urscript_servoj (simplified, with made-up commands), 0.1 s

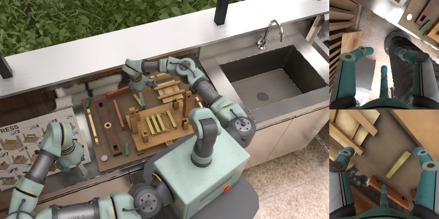R joints 90 11 -111 53 -116 98 106, 628 -152 72, -1 -21 -98, 6 98 -21, 141, tips 0 -79 147, 68 39 146, -68 39 146. L joints 122 72 -94 129 -113 131 -37, 324 338 307, 0 0 -100, 65 -76 0, 56, tips 0 35 147, 31 -18 147, -31 -18 147. Torso joints 404. Base. Camera -245 350 1352, 46 -34 -82, -59 -81 0
right: servoj([1.5699, 0.1860, -1.9323, 0.9279, -2.0278, 1.7187, 1.8509])
right: rq_move(1)
right: set_thumb([0.000, -0.079, 0.147])
right: set_index([0.068, 0.039, 0.146])
right: set_middle([-0.068, 0.039, 0.146])
left: servoj([2.1357, 1.2496, -1.6323, 2.2479, -1.9649, 2.2930, -0.6504])
left: rq_move(155)
left: set_thumb([0.000, 0.035, 0.147])
left: set_index([0.031, -0.018, 0.147])
left: set_middle([-0.031, -0.018, 0.147])
set_torso([0.404])
set_base([0.000, 0.000, 0.0000])

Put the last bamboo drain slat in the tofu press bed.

right: servoj([1.5251, 0.1772, -1.9305, 0.9056, -2.0380, 1.6820, 1.8666])
right: rq_move(34)
right: set_thumb([0.000, -0.066, 0.147])
right: set_index([0.057, 0.033, 0.146])
right: set_middle([-0.057, 0.033, 0.146])
left: set_thumb([0.000, 0.036, 0.147])
set_base([0.000, 0.000, 0.0001])
